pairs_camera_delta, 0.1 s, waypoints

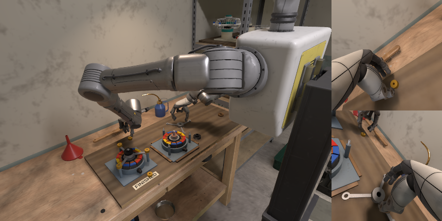R 92 52 1240, 4 88 47, -94 -13 31, 56, tips 13 15 134, 26 87 135, 7 87 135, -11 43 71. L -212 126 1141, 4 88 47, 67 32 -67, 39, tips 14 -23 134, 25 -78 135, 7 -78 135, -11 -43 72. Base. Camera 709, -4 -88 -47

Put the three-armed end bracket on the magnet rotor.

R: position x=+1 y=+18 z=+10 grip=+1 thumb thumb_x=+0 thumb_y=+0 thumb_z=+0 index index_x=+0 index_y=+0 index_z=+0 middle middle_x=+0 middle_y=+1 middle_z=+0 ring ring_x=+0 ring_y=+0 ring_z=-1 | L: position x=+0 y=+0 z=+0 rotation rx=+0.0 ry=+0.3 rz=+0.0 thumb thumb_x=+0 thumb_y=+0 thumb_z=+0 index index_x=+0 index_y=+0 index_z=+0 middle middle_x=+0 middle_y=+1 middle_z=+0 ring ring_x=+0 ring_y=+1 ring_z=+0 | base forward=+1 left=+0 turn_left=+0.0
